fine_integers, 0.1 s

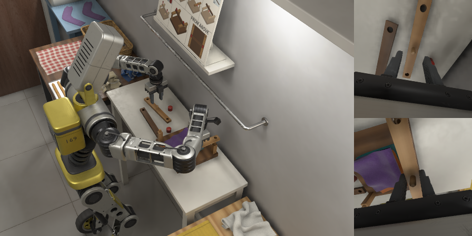R 445 -240 129, 0 0 -100, -2 -100 0, 27. L 447 171 80, -1 0 -100, 99 11 -1, 44. Base. Camera -246 -1232 1485, 36 61 -70, 87 -49 1
44457,-24049,12851,31380,-236,-18,2706,44699,17145,8039,-20901,-23381,38,4431,0,0,0

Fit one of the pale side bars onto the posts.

44459,-24051,12460,31379,-185,-10,40,44767,16968,7719,-20850,-23511,-12,4431,-1,-2,-1
